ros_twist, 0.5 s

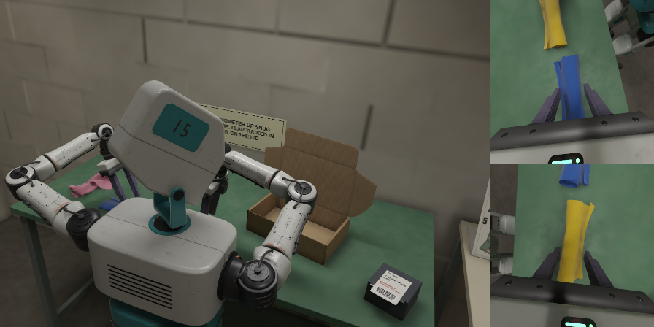R 426 73 74, 0 15 -99, 100 -2 0, 59. L 404 375 76, -2 -37 -93, -100 5 0, 58. Camera -617 -439 901, 83 31 -47, 37 -93 5

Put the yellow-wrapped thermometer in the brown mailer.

right_twist: {linear: {x: -0.004, y: 0.000, z: -0.027}, angular: {x: 0.00, y: 0.00, z: 0.00}}
right_gripper: {position: 0.059}
left_twist: {linear: {x: 0.000, y: 0.000, z: -0.027}, angular: {x: 0.00, y: 0.00, z: 0.00}}
left_gripper: {position: 0.058}
